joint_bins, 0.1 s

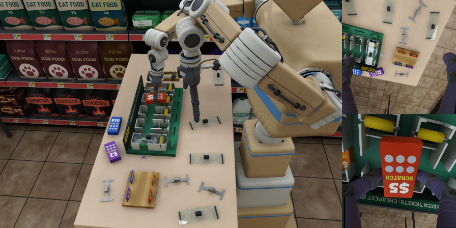R joints 82 18 -96 66 -73 -10 46, 491 -206 109, 14 0 -99, -4 100 -1, 42, tips 0 -29 145, 0 30 146. L joints 135 15 -101 100 -83 42 93, 343 143 411, 0 0 -100, -18 98 0, 126, tips 0 75 146, 0 -74 147. Torso joints 635. Base. Camera 376 806 1051, 3 -69 -72, -100 1 -6

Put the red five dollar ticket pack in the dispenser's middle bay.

126 117 126 109 131 131 126 56 128 128 128 128 128 128 128 128 128 128 128 128 128 255 128 128 128 128 128 128 128 128 128 128
